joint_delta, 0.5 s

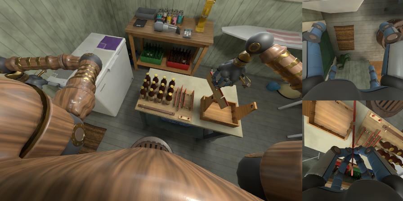R joints 68 78 -83 121 83 -101 -16, 574 -343 337, 0 0 -100, 39 92 0, 5, tips 0 -12 178, 13 2 178, 2 13 178, -12 -1 177. L joints 19 69 84 97 -70 -98 13, 334 811 237, -1 0 -100, 61 -80 0, 195, tips 0 110 179, 110 0 179, 0 -110 179, -110 0 179. Torso joints 453. Base. Camera 100 13 878, 45 9 -89, 19 -98 0

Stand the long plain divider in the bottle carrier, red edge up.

R627528454512503541264495t500514491i481495488m495481488r516504490 L500499500499501501501500 T501 B500500500
